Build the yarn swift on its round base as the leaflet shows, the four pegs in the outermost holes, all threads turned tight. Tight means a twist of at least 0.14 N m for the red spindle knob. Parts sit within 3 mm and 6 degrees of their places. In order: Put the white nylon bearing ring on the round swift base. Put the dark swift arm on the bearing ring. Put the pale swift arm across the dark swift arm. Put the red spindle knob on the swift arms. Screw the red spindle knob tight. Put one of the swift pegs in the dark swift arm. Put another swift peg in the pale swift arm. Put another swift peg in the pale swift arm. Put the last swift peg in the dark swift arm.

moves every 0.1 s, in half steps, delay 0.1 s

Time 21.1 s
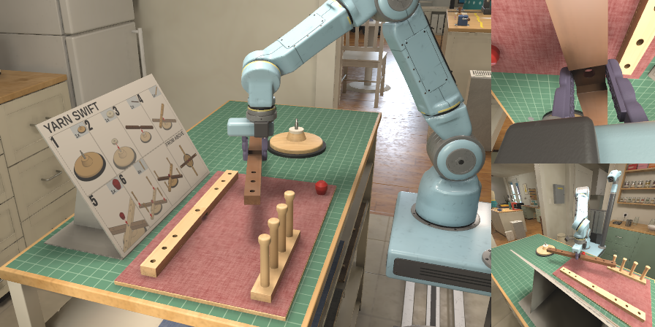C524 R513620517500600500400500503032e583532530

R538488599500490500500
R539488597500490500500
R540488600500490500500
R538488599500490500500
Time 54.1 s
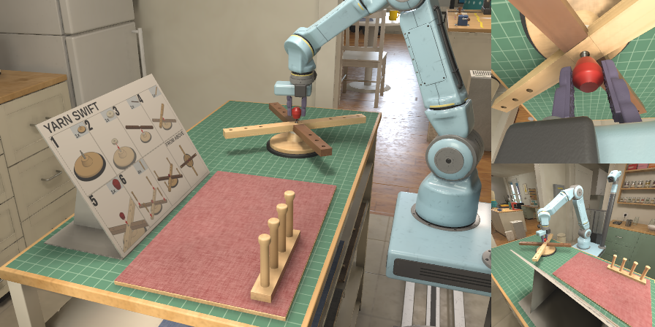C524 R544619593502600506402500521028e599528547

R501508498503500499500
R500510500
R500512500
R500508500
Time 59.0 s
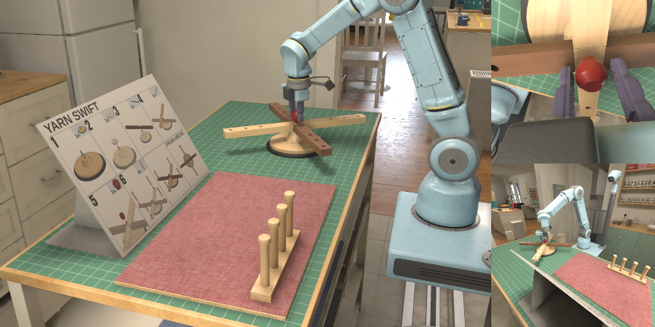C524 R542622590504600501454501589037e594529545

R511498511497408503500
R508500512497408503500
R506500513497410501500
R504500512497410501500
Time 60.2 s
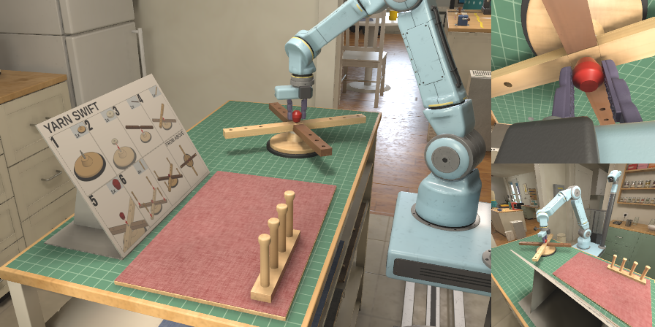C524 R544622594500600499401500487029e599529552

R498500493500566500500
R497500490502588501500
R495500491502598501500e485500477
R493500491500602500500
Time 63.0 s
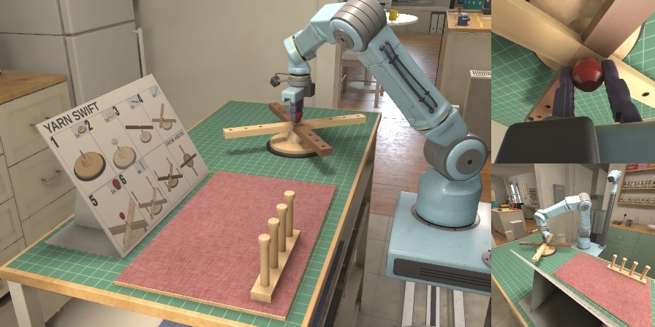C524 R543622597500600500441500419029e565544523

R502502494500552500500
R500502496500524500500
hold
R498502499500500500500
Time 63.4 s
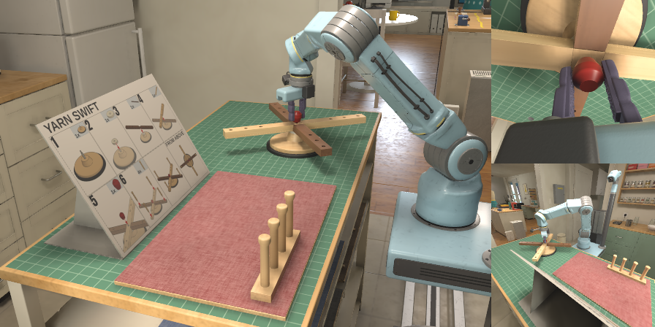C524 R544622596500600500418500443029e559549519

hold
R500500500500500500500
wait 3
R500500500500498500510
R500500500500498500508
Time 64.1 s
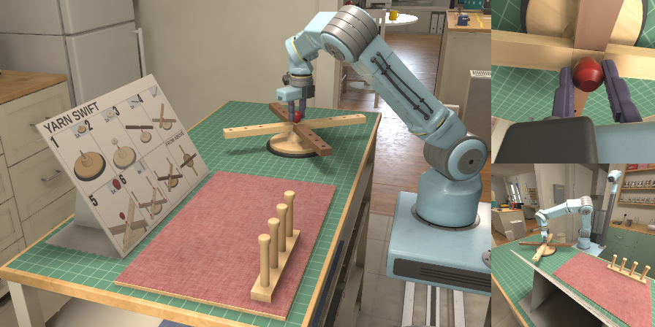C524 R544622596500600500418500443029e559550519

R500500500500500500500
hold
R498500499500496500500
R499500504500478500500
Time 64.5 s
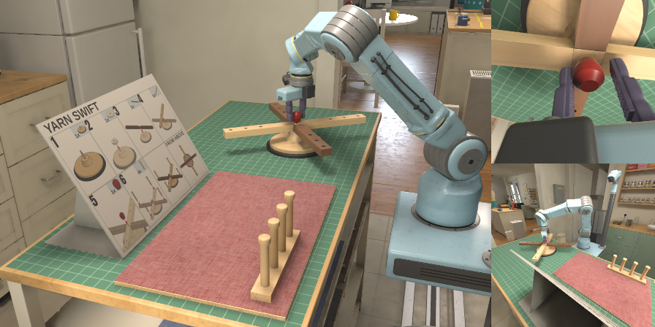C524 R544622596500600500418500443037e559549519

R497502507498456499500
R494502510498428499500
R490500509499404502500
R487498506499392502500
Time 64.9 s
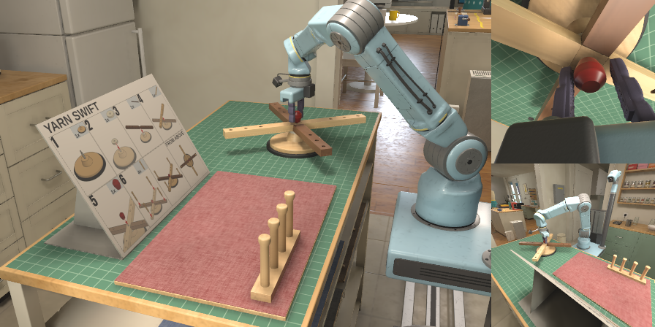C524 R543622597500600499449499414037e563546523

R483500504500392500500
R483500500500390500500
R484498498499390502500
R485498494499390502500
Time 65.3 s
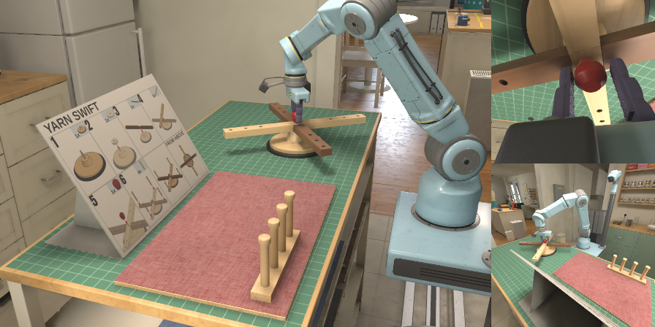C524 R539623598500600499519499402037e572539531

R487500490500390500500
R490500487500390500500
R493500486500392500500
R496500483500392500500
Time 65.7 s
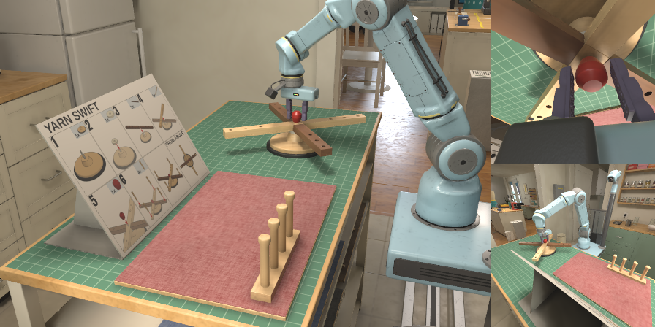C524 R537622596500600499590500457037e579535537

R498500482500390500500
R502500484499390502500
R506500485499390502500
R510498487500392500500
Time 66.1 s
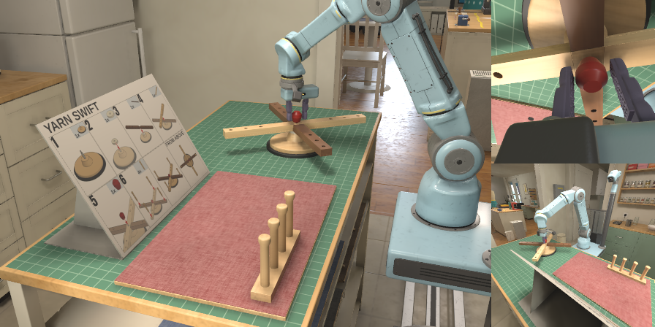C524 R536622592500600499592501539037e585532540

R511500487500392500500
R512500492500392500500
R515500495500390500500
R516500498500392500500
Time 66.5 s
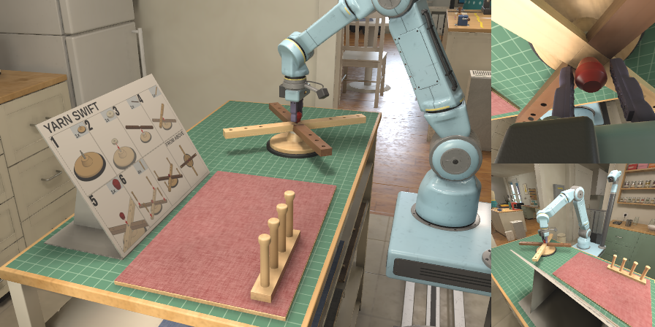C524 R539622590500600499534501594037e591530543

R517500500500394500500
R514500503499398502500
R513500505499400502500e514496508
R514500508500400500500
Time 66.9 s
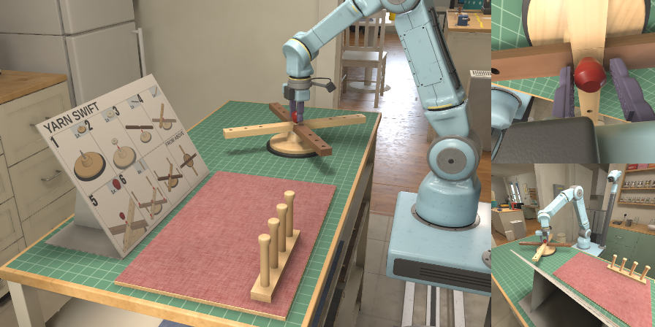C524 R542622590500600499456501590037e595529546

R512500509500400500500
R509500514500402500500
R505500515499402502500
R501500513499408502500
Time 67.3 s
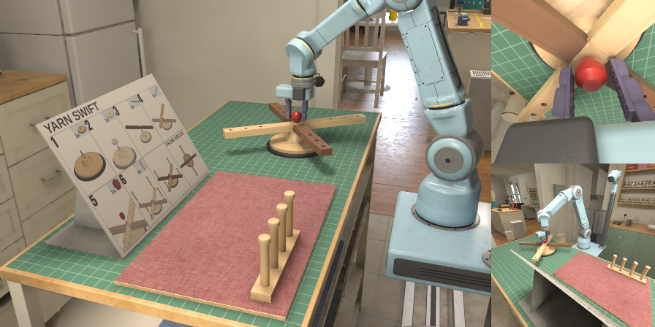C524 R544622592500600499410501544037e598529549

R498500510500428500500
R495500507500452500481
R497500503500478500500
hold
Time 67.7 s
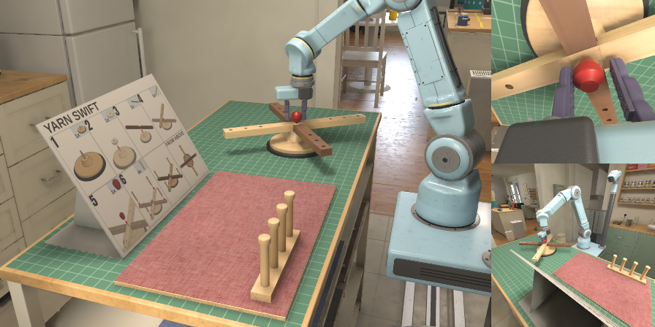C524 R544622594500600499401500488035e599529552

R500500500500500500500
R500500500
hold
R501500498500508500500
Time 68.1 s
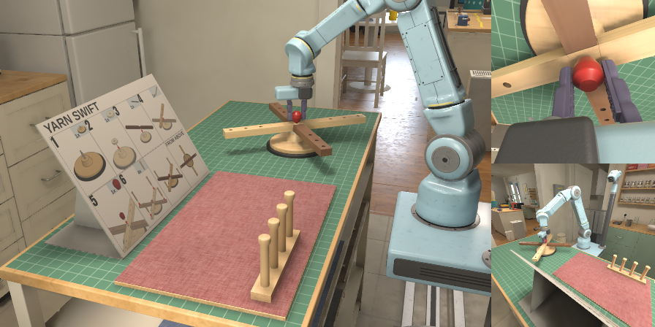C524 R544622594500600499401500487029e599529552

R500500496500528500500
R498500493500552500500
R497500490500576500500
R495500490500592500500
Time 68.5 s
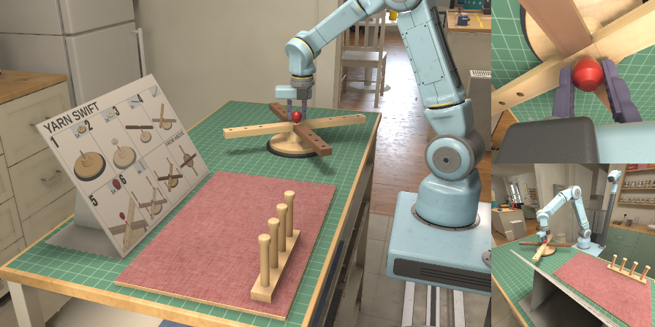C524 R544622593500600499401500516029e598529551

R494500489500598500500
R491500490500600500500
R488500491500602500500
R487500495500604500500
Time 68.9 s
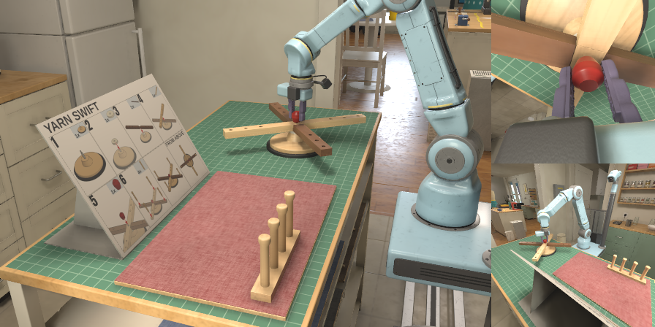C524 R543622591500600499431501573029e597529548

R486500497500604500500
R486500499501604498500
R484500502501608498500e472508483
R485500505500608500500e471508482
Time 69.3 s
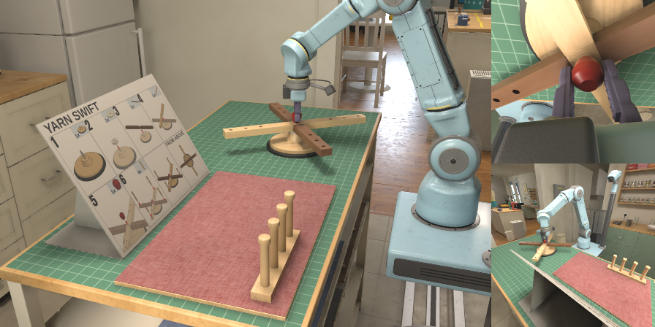C524 R540622590500600499513501599029e593529545

R486500507500610500500
R487500510500610500500
R491500512500610500500
R492500514501612498500
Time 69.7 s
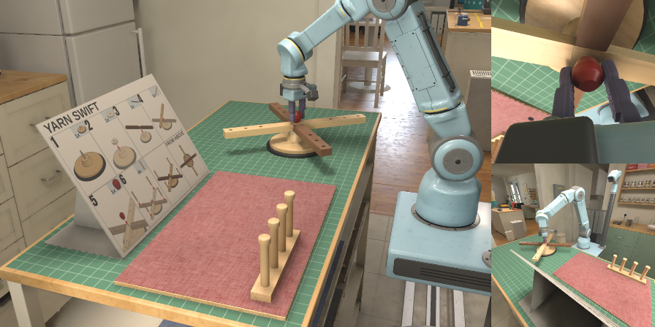C524 R538622591500600499582501557029e588531541

R496500516501610498500
R499500514501608498500
R502502516501610498500
R505502515501610498500
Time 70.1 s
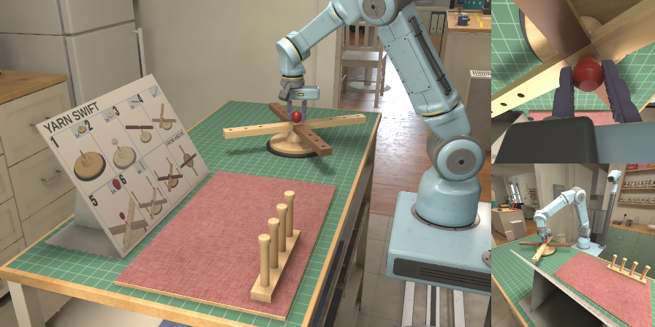C524 R537622594500600499598500478029e582533538

R508502512501610498500e467516474
R511502511501610498500e466518472
R512502507501610498500e468520472
R513502505500608500500e466522472
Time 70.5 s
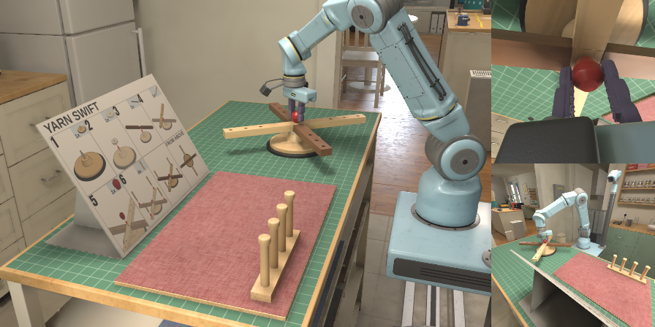C524 R539622597500600500548500412029e576536533

R514502501498608499500
R513502499499608497500
R513502494501608498500
R514502493500610500500
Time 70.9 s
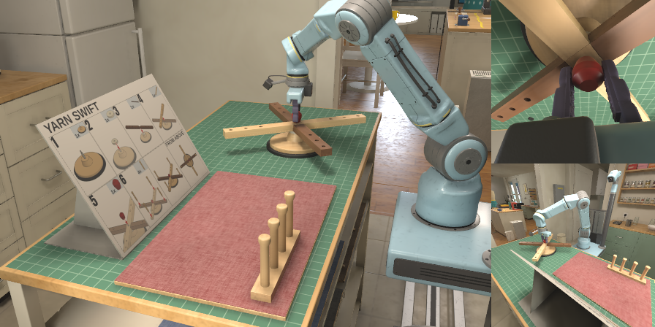C524 R541622597500600499468499405029e568542527

R510502491500590500500
R506502491501566498500
R502502494500538500500
R501502496
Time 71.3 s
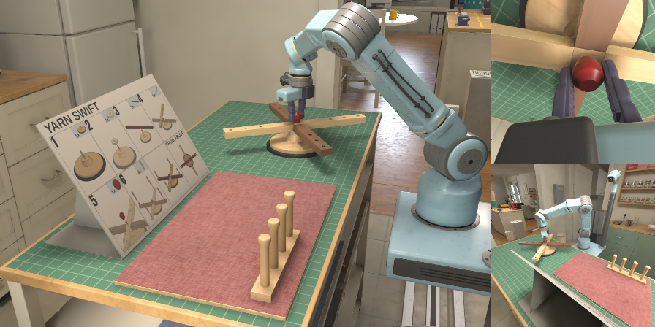C524 R543622596500600499421499438029e560548520

hold
hold
R500500500500500500500
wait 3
R500500500500500500510
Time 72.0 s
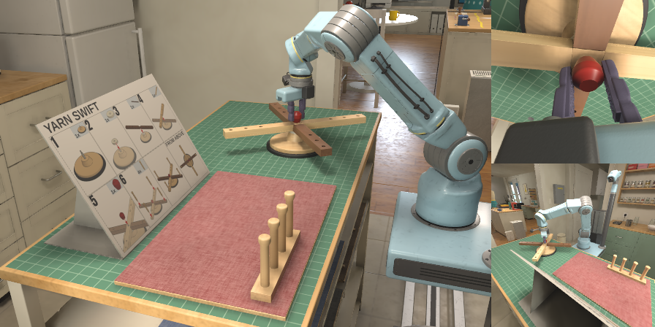C524 R543622596500600500417499444029e559549519

R500500500500500500508
hold
hold
R500500500500496500500
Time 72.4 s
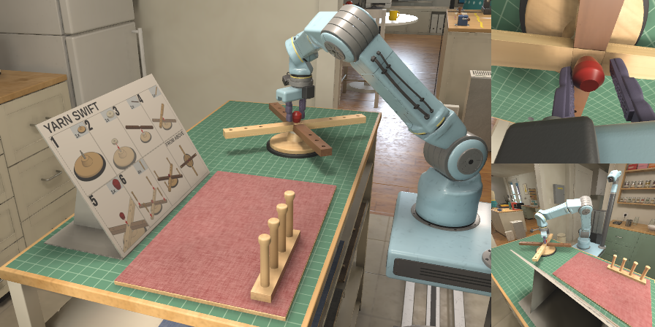C524 R543622596500600500417499444037e559549519

R499500502498478499500
R500500504498454499500
R495500507500426500500
R490500509500402500500
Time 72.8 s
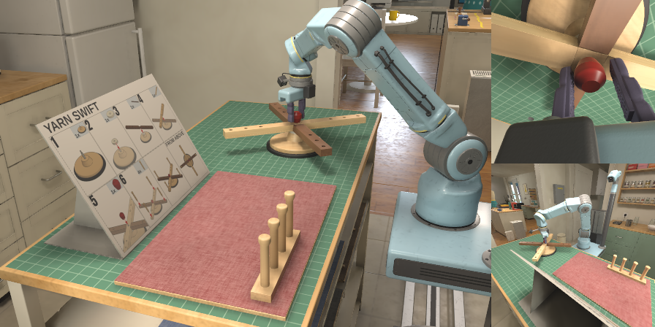C524 R543623597500600499434499425037e562547521

R486498507500392500500
R483498504500392500500
R483500500499392502500
R484500498497392501500
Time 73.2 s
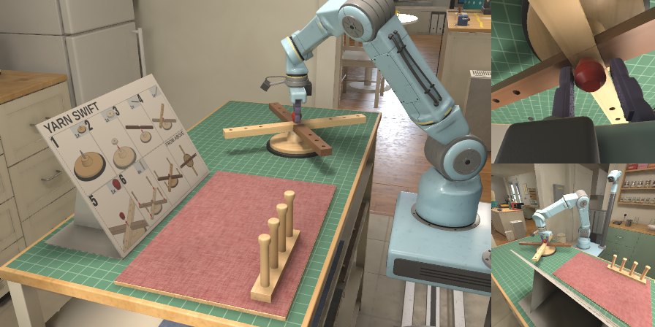C524 R541622598501600500499500400037e570540529

R486498492500392500500
R487500489500392500500
R490500487500390500500
R492500488500392500500
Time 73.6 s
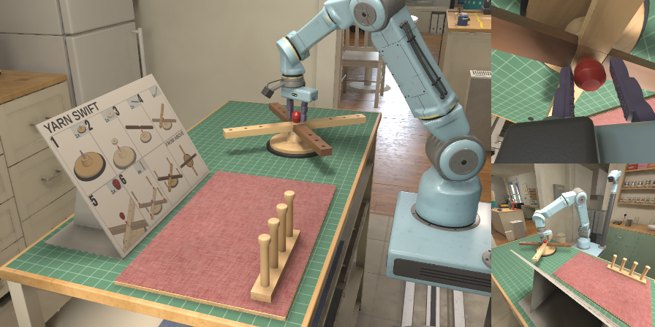C524 R537622596500600499580499440037e577536535

R496500483498392499500
R498500482498392499500
R502500484499390502500
R506500485499390502500
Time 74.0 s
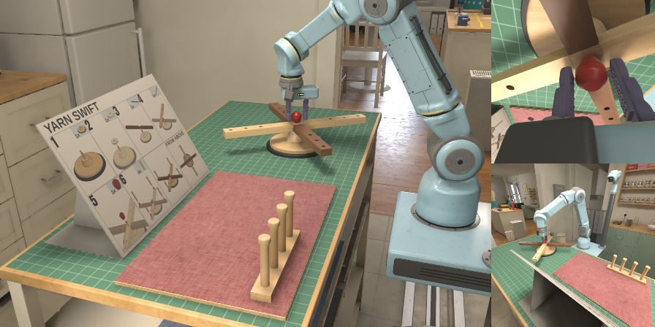C524 R536622593501600499598500519037e583533540

R509498488500390500500
R511500489500392500500
R513500490500392500500
R516500493500392500500
